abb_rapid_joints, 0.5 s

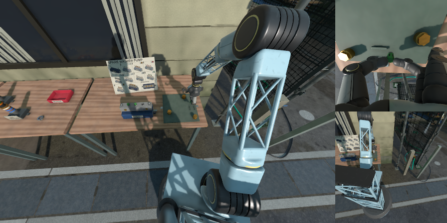R joints -7 37 10 107 -10 37 6, 682 164 880, 0 0 -100, 96 28 0, 11, tips 0 -20 158, 30 109 169, 0 15 160, -30 110 169. Torso joints 485. Base. Camera 11 220 1626, 56 13 -82, 23 -97 0
MoveAbsJ [-7.1,36.9,9.9,106.6,-9.5,37.2,6.3], vmax, fine, tool0;
g_MoveTo 11.1;
Set_thumb [0.0,-19.5,157.9];
Set_index [30.3,109.4,169.2];
Set_middle [0.0,14.9,160.0];
Set_ring [-30.3,109.7,168.5];
Set_torso [485.1];
Set_base [0.0,0.0,0.0];

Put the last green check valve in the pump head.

MoveAbsJ [-15.3,31.0,11.0,107.5,-8.1,42.3,14.4], vmax, fine, tool0;
g_MoveTo 0.0;
Set_thumb [0.0,-10.4,153.0];
Set_index [30.3,110.5,168.2];
Set_middle [0.0,1.0,153.1];
Set_ring [-30.3,100.1,174.2];
